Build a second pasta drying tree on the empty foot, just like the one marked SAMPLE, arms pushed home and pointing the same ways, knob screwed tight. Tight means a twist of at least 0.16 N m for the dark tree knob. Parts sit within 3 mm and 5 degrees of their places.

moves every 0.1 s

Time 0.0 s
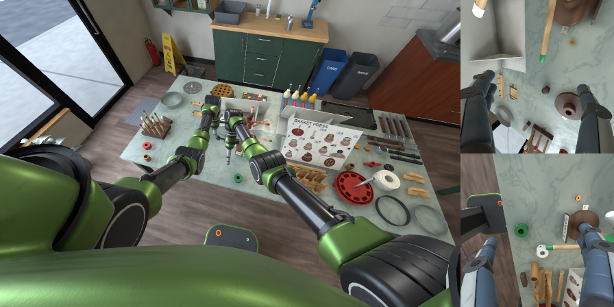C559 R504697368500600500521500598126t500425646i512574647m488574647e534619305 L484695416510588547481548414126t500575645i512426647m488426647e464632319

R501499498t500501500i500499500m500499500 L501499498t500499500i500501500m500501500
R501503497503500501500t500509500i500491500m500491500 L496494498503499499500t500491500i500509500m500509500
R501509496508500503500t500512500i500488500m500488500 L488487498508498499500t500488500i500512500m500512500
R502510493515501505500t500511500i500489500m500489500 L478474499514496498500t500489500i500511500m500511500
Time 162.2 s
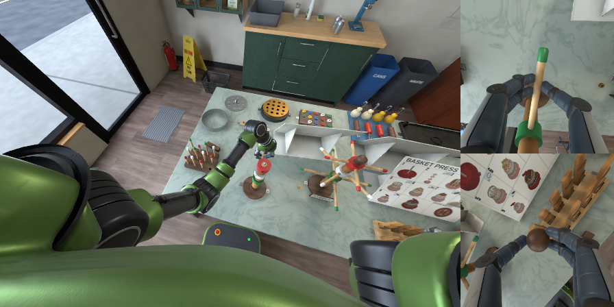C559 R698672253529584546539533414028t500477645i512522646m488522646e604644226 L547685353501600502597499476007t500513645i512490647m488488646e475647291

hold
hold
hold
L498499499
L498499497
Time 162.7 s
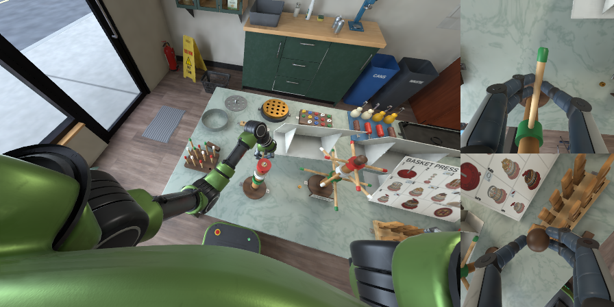C559 R698672253529584546539533414028t500477645i512522646m488522646e604644226 L547685352501600502597500475007t500513645i512490647m488488646e475647290

L497499495500499500500
L497499493
L496499493
L497499493
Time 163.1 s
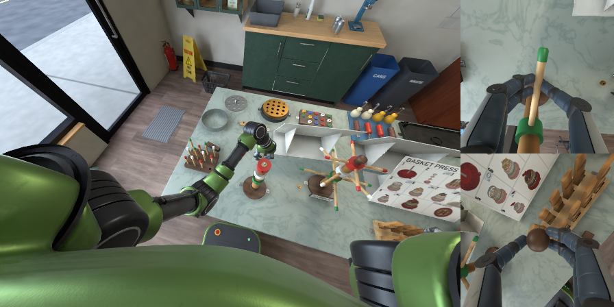C559 R698672253529584546539533414028t500477645i512522646m488522646e604644227 L546685350501600502597500476007t500513645i512490647m488488646e474648289

L497500493
L498501495498500501500
L498502497497500501500
L498502499496500501500
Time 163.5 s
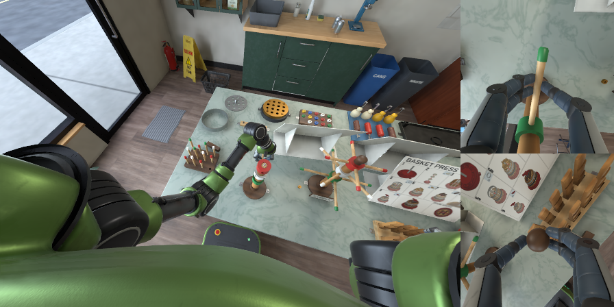C559 R698672252529584546539533414028t500477645i512522646m488522646e604644226 L546686349500600500597500476007t500513645i512490647m488488646e474648288

hold
hold
L499500498500500500500
hold
L499500498
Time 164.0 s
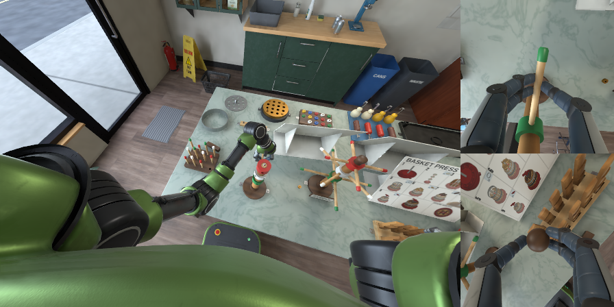C559 R698672252529584546539533414028t500477645i512522646m488522646e604644226 L546686349500600498597500476007t500513645i512490647m488488646e475648289

Lt500496499i500504499m500504499
L498501498t500501500i500500501m500501500
Lt500501500i500498500m500498500
Lt500502500i500497500m500497500
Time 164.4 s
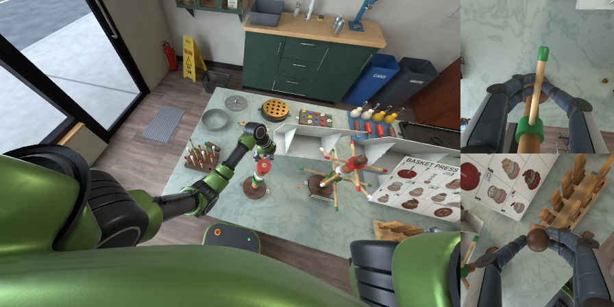C559 R698672252529584546539533414028t500477645i512522646m488522646e604644226 L546686349499600498597500476010t500515646i512488648m488487647e474648289

L499496499t500503499i500496499m500496499
L499489499t500508500i500490500m500492500
L499481500t500508500i500490499m500491500
L499476500
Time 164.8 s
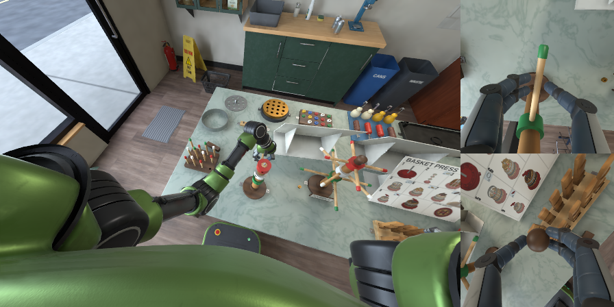C559 R698672253529584546539533414028t500477645i512522646m488522646e604644227 L546684349499600498597500476024t500521645i512480647m488480646e475648289

L493474501502500499500t500503500
L483475503506501497500i500498500
L466479506512502494500
L450484509518504491500
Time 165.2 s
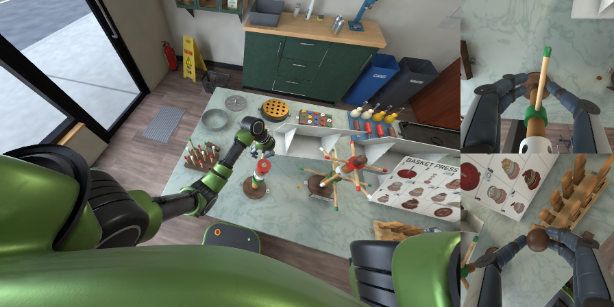C559 R698672252529584546539533414028t500477645i512522646m488522646e604644226 L541676350503600504597498475031t500524645i512477646m488477646e472649288

L435489511524504488500
L425492512528505487500
L418494513531504487500
L416495513532503488500
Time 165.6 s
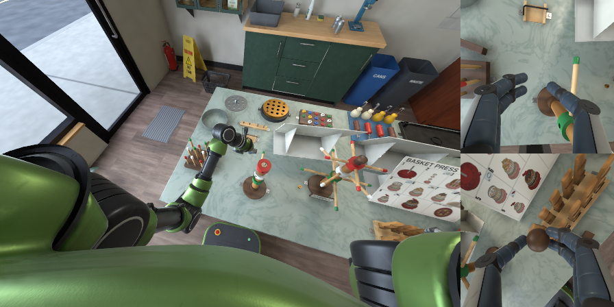C559 R698672253529584546539533414028t500477645i512522646m488522646e604644226 L519672356518593532595492469031t500524645i512477646m488477646e456656272

L416497512533502489500
L416498512534500490500
L416499511535499491500
L415499511535497492500
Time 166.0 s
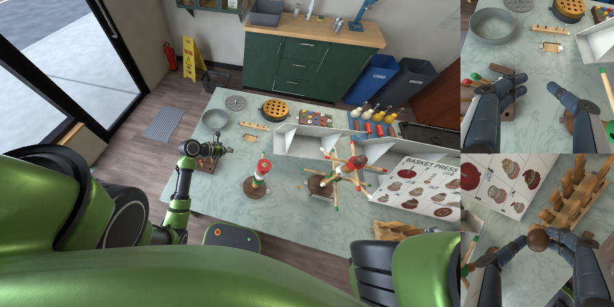C559 R698672253529584546539533414028t500477645i512522646m488522646e605644227 L492671361531571564593492464031t500524645i512477646m488476646e448656250

L416501510536495493500
L417504510537493493500
L423507509535493493500
L432511508531493494500
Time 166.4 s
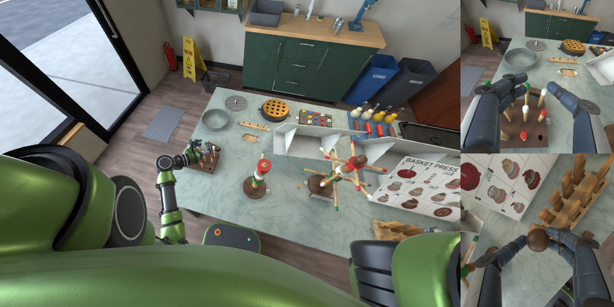C559 R698672253529584546539533414028t500477645i512522646m488522646e605644227 L465671366532536588594498467031t500524645i512477646m488476646e455655240

L448516505524495495500
L466522503515496497500
L482521501508497498500
hold
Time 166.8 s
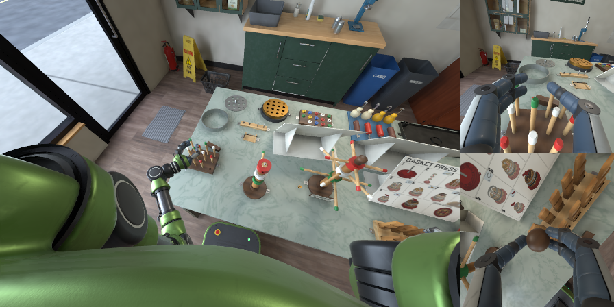C559 R698672253529584546539533414028t500477645i512522646m488522646e605644227 L451676367529515595596500471031t500524645i512477646m488476646e457655244

L497506500
L499501500500500500500
hold
hold
hold
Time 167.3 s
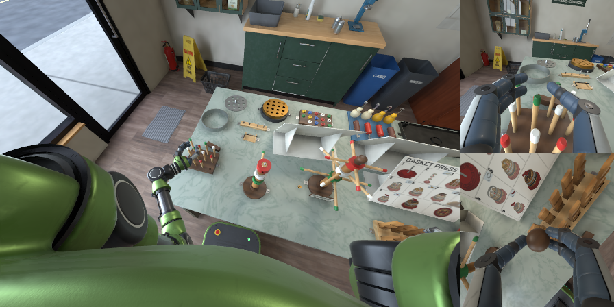C559 R698672253529584546539533414028t500477645i512522646m488522646e605644227 L451677367528514595596500471031t500524645i512477646m488476646e457655244

L498500499
L499503499
L500509500
Ri500486496 L501515501
L500519501
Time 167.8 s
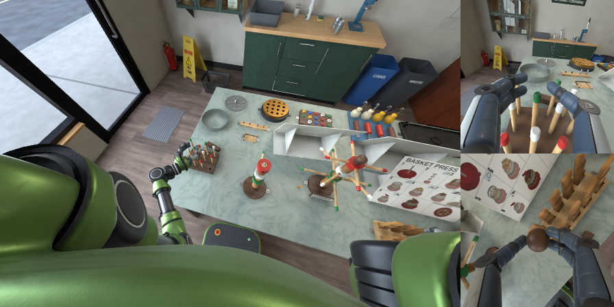C559 R698672253529584546539533414028t500477645i512522646m488522646e605644227 L451680368528514595596500471031t500524645i512477646m488476646e457656245

L499520500
L499520499
L499518499
L499516499
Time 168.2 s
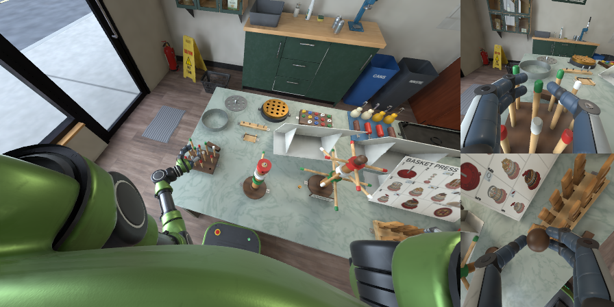C559 R698672253529584546539533414028t500477645i512522646m488522646e605644227 L451687368528514595596500471031t500524645i512477646m488476646e456656246

L499511499
hold
L499503500
L499501500
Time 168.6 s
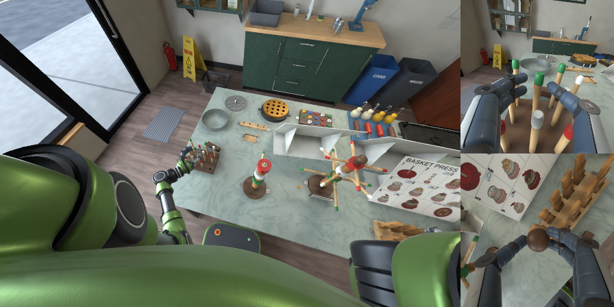C559 R698672253529584546539533414028t500477645i512522646m488522646e605644227 L451690368528514595596500471031t500524645i512477646m488476646e456656247

hold
hold
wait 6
Lt500495500i500504500m500505500
hold
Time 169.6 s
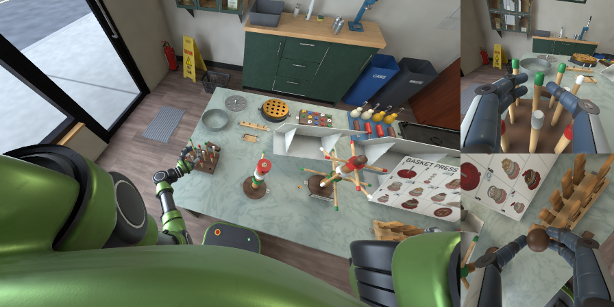C559 R698672253529584546539533414028t500477645i512522646m488522646e605644227 L451690368528514595596500471027t500522645i512478646m488479646e456656247

Lt500495500i500505500
Lt500495500i500505500m500505500
Lt500495500i500504500
Lt500495500i500505500m500505500
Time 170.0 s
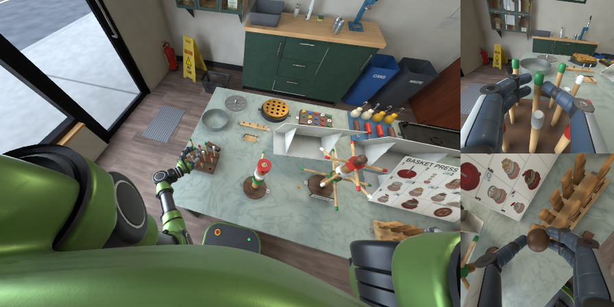C559 R698672253529584546539533414028t500477645i512522646m488522646e605644227 L451690368528514595596500471016t500516645i512483646m488484646e456656247

Lt500495500i500505500m500505500
Lt500495500i500505500m500505500
Lt500501500i500500501m500505500
Lt500499500i500501500m500501500
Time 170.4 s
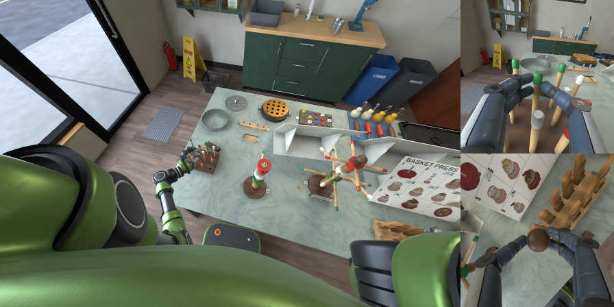C559 R698672253529584546539533414028t500477645i512522646m488522646e605644227 L451690368528514595596500471011t500514646i512486647m488488647e456656247

Lt500495498i500504498m500502499
Lt500490496i500507497m500504498
Lt500489496i500508497m500506497
Lt500491496
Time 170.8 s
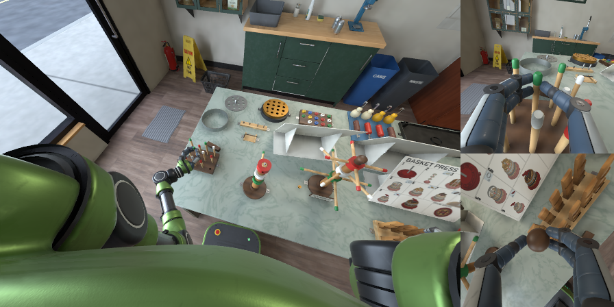C559 R698672253529584546539533414028t500477645i512522646m488522646e605644227 L451690368528514595596500471008t500512645i512486647m488488646e456656247

Lm500507497
hold
hold
L498491500
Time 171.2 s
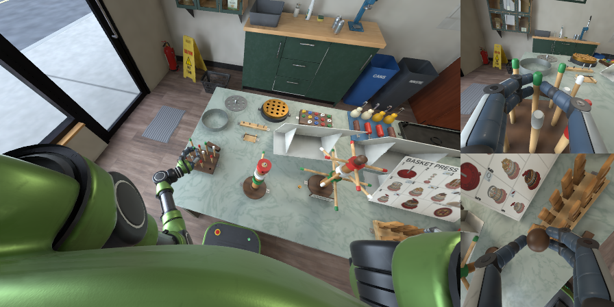C559 R698672253529584546539533414028t500477645i512522646m488522646e605644227 L451690368528514595596500471008t500512645i512486647m488488646e456656247

L498481500
L498469499
L500461499500500502500
L508457500502501512500
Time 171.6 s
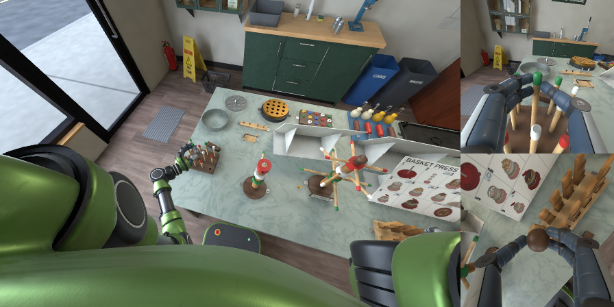C559 R698672253529584546539533414028t500477645i512522646m488522646e605644227 L451680368528515595596501471008t500512645i512486647m488488646e457656245

L517457501505503524500
L527463499510507535500
L533468495515512539500
L536474491518517540500
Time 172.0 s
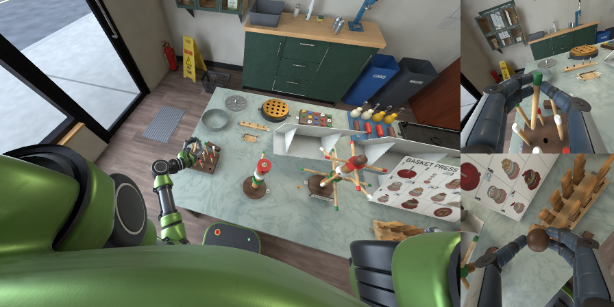C559 R698672253529584546539533414028t500477645i512522646m488522646e605644227 L460667367531514594585541466008t500512645i512486647m488488646e456655240

L537478487519521539500
L536482485519523539500
L534485484519524538500
L530490484519524537500
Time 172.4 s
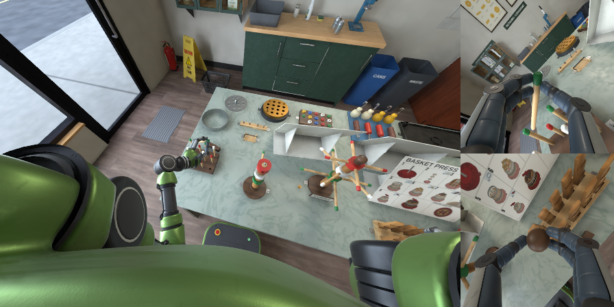C559 R698672253529584546539533414028t500477645i512522646m488522646e605644227 L473661362549511586547580463008t500512645i512486647m488488646e454654237

L527494485520525536500
L523499486521525536500
L520503487522525536500
L517507488522525535500
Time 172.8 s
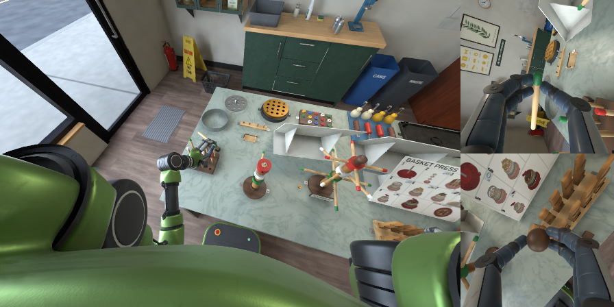C559 R698672253529584546539533414028t500477645i512522646m488522646e605644227 L482661357567516573500598479008t500512645i512486647m488488646e452654237

L514510489522525535500
L511513490523525534500
L508514490524525534500
L506515489524525534500
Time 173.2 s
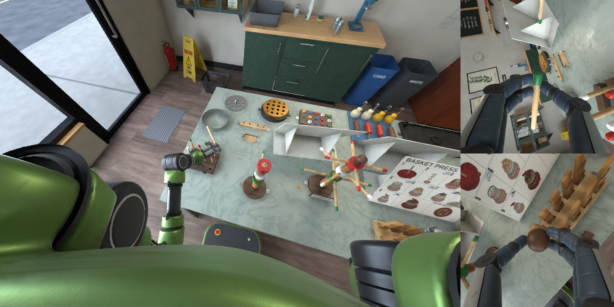C559 R698672253529584546539533414028t500477645i512522646m488522646e605644227 L486666353578527557460591512008t500512645i512486647m488488646e450654236

L504515488525525534500
L502516488525524534500
L501516488526524534500
L499515487525523534500
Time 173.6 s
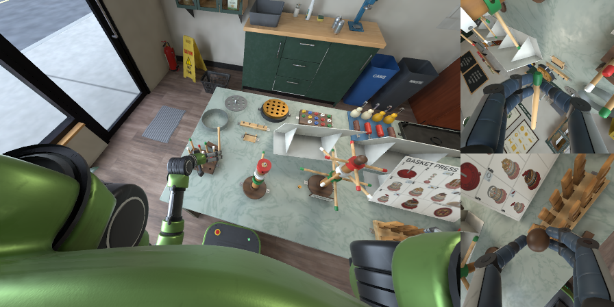C559 R698672253529584546539533414028t500477645i512522646m488522646e605644227 L487671349578543544438560550008t500512645i512486647m488488646e447653232

L498514488525523534500
L498514488525523535500
L499514488524523535500
L501513488523524535500
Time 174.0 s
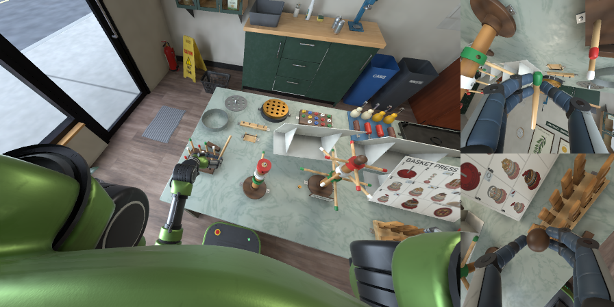C559 R698672253529584546539533414028t500477645i512522646m488522646e605644227 L487677345568562539440516579008t500512645i512486647m488488646e444651226

L502512488522525535500
L503512487521527535500
L503512487520528534500
L503512486519528534500
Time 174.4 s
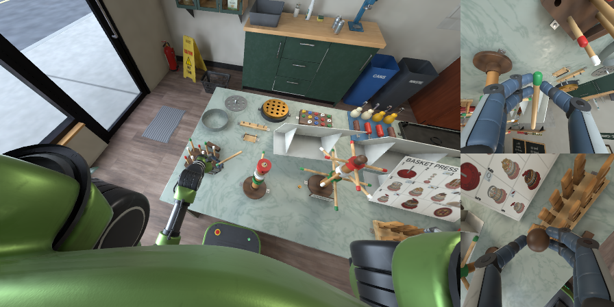C559 R698672253529584546539533414028t500477645i512522646m488522646e605644227 L488681341552577538470475592008t500512645i512486647m488488646e438649222

L503511487518529534500
L504510488518529533500
L505509490517527531500
L511507491514522524500
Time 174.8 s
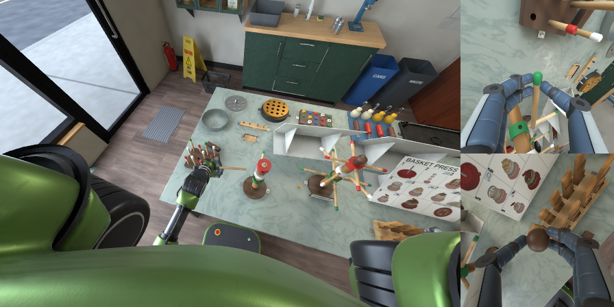C559 R698672253529584546539533414028t500477645i512522646m488522646e605644227 L489685337533585541514453587008t500512645i512486647m488488646e433647221

L516505491509515517500
L517503492504509509500
L515502494502504504500
L510501497
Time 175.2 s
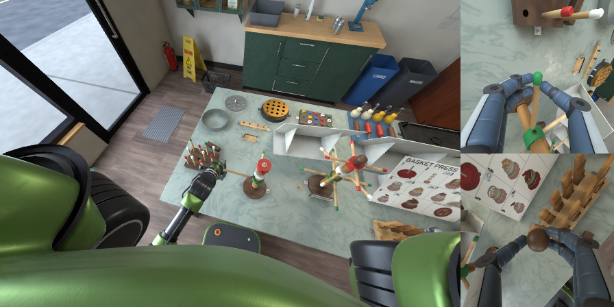C559 R698672253529584546539533414028t500477645i512522646m488522646e605644227 L495686335527586543529450582008t500512645i512486647m488488646e427647224

L505500498
hold
hold
hold
L499498499499499499500
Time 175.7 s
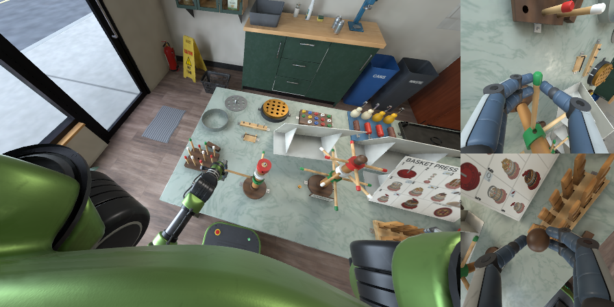C559 R698672253529584546539533414028t500477645i512522646m488522646e605644227 L496686335528586543529450582008t500512645i512486647m488488646e426648225

L500496499499498498500
L503496498
L505497498
L505499498
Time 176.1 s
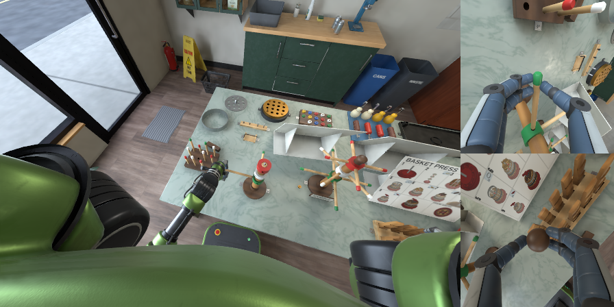C559 R698672253529584546539533414028t500477645i512522646m488522646e605644227 L497685334528586543527450582008t500512645i512486647m488488646e426648226

hold
L500500499500499500500
hold
hold
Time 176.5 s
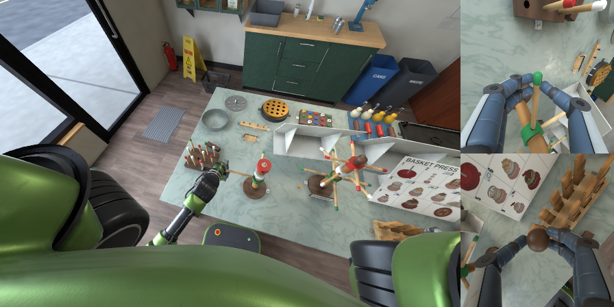C559 R698672253529584546539533414028t500477645i512522646m488522646e605644227 L497685334528586543526450583008t500512645i512486647m488488646e425648227

hold
L499500500
hold
hold
L499500500
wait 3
Rt500521492i500485495m500484495
hold
hold
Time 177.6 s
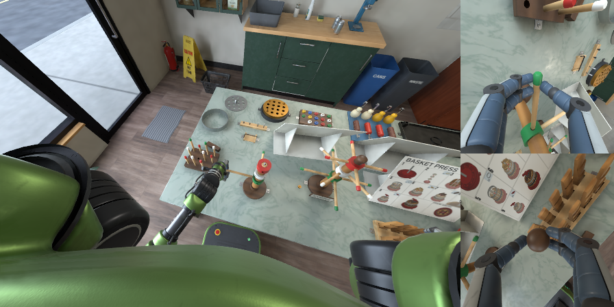C559 R698672253529584546539533414028t500477645i512522646m488523646e605644227 L498685334528586543526450583008t500512645i512486647m488488646e425648227

hold
L499500499
hold
L500500499
L501500499
hold
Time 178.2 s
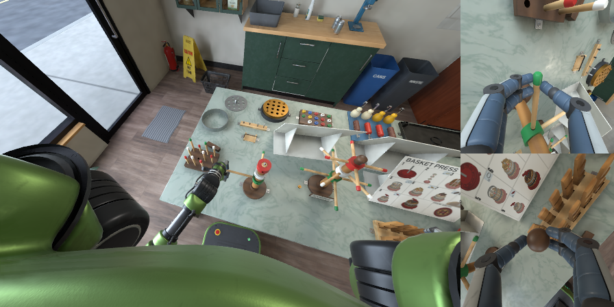C559 R698672253529584546539533414028t500477645i512522646m488523646e605644227 L498685334528586543526450583008t500512645i512486647m488488646e425648227

L501500499
L501500499
L502500499
L503500499
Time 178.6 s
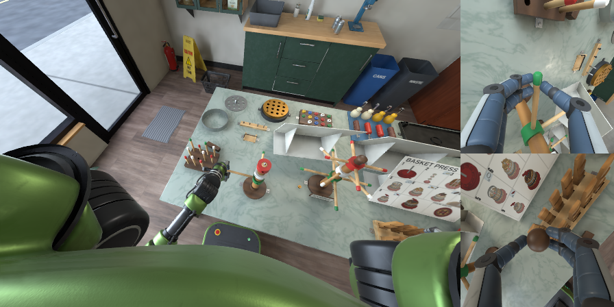C559 R698672253529584546539533414028t500477645i512522646m488523646e605644227 L499685333528586543526450583008t500512645i512486647m488488646e424648228

hold
hold
Lm500508497
hold
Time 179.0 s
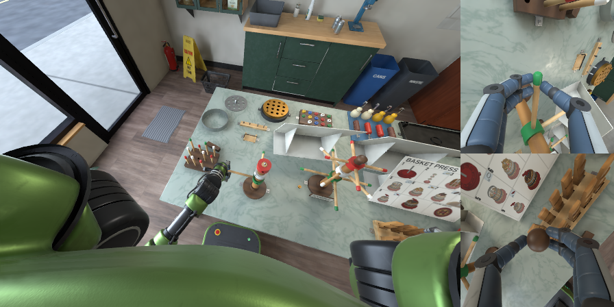C559 R698672253529584546539533414028t500477645i512522646m488523646e605644227 L500685333528586543526450583008t500512645i512486647m488488646e424648228

hold
L501499499
L503499499500501500500
L505499499
L505499498
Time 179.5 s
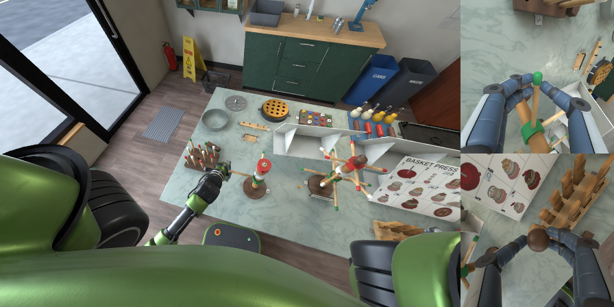C559 R698672253529584546539533414028t500477645i512522646m488523646e605644227 L501685333528586543527450582008t500512645i512486647m488488646e424648229

L506499498
L506499498500500500500
L504501498500500499500
L502503499499500497500
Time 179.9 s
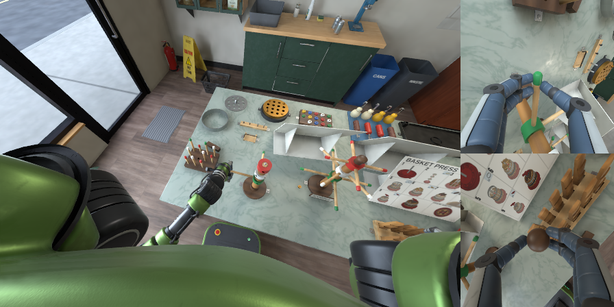C559 R698672253529584546539533414028t500477645i512522646m488523646e605644227 L503685332528586543527450582008t500512645i512486647m488488646e423649231

L500504499
L499499500500500500500
L500498499
hold
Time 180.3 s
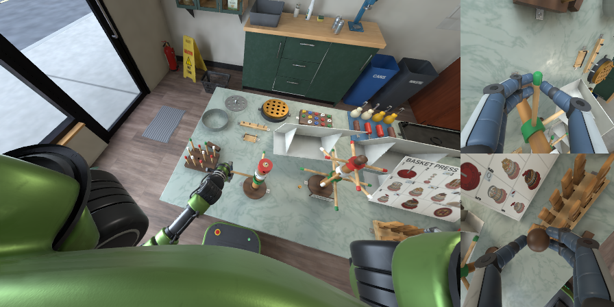C559 R698672253529584546539533414028t500477645i512522646m488523646e605644227 L503685332529586543526450583008t500512645i512486647m488488646e424649231

hold
hold
hold
Lt500494498i500506498m500506497
L500500500t500498499i500502499m500502499
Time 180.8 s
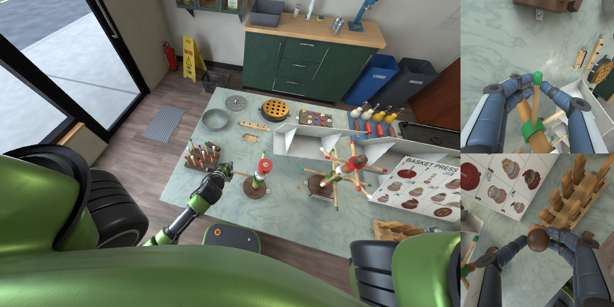C559 R698672253529584546539533414028t500477645i512522646m488523646e605644227 L503685332528586543527450583008t500512645i512486647m488488646e424649231

Lt500501500i500499500m500499500
L500499499t500502500i500498500m500498500
L499494496t500503500i500497500m500497500
L497487493t500504500i500496500m500495500
